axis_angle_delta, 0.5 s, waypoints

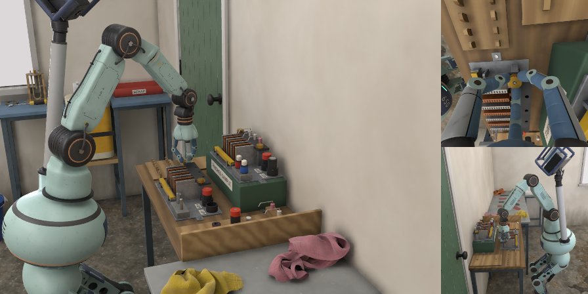R 389 163 85, -1 0 -100, 83 -56 -1, 18, tips 0 -16 146, 17 5 146, -13 11 145. Base. Camera -87 -1645 782, 31 89 -33, 94 -33 -1

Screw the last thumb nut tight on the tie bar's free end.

position: 0.0 -0.1 0.1; rotation: 0.00 0.00 -1.00 14.0; gripper: 0.3; thumb: 0.0 2.2 -1.2; index: -3.4 -0.5 -2.0; middle: 2.2 -2.5 -2.1
base: 0.0 0.0 0.0
